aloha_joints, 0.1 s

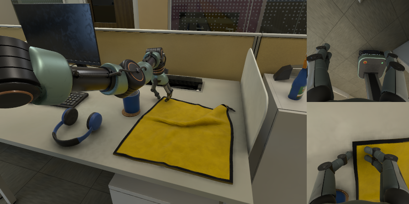R joints 41 53 36 30 -83 106, 451 -754 769, 1 -17 -98, -83 -55 9, 30, tips 0 -24 145, 12 23 147, -12 23 147. L joints 25 0 82 0 -106 90, 544 237 697, 0 0 -100, 0 -100 0, 126, tips 0 75 145, 12 -74 147, -12 -74 147. Torso joints 602. Camera -318 -329 1272, 77 -37 -52, -45 -89 -3
[0.431, 0.000, 1.423, -0.001, -1.854, 1.570, 1.00, 0.000, 0.075, 0.145, 0.012, -0.074, 0.147, -0.012, -0.074, 0.147, 0.708, 0.925, 0.620, 0.526, -1.455, 1.856, 0.24, 0.000, -0.024, 0.145, 0.012, 0.023, 0.147, -0.012, 0.023, 0.147, 0.602]

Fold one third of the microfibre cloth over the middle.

[0.433, -0.003, 1.420, -0.006, -1.854, 1.570, 1.00, 0.000, 0.075, 0.145, 0.012, -0.074, 0.147, -0.012, -0.074, 0.147, 0.725, 0.914, 0.583, 0.509, -1.432, 1.843, 0.24, 0.000, -0.025, 0.146, 0.012, 0.023, 0.147, -0.012, 0.024, 0.147, 0.602]
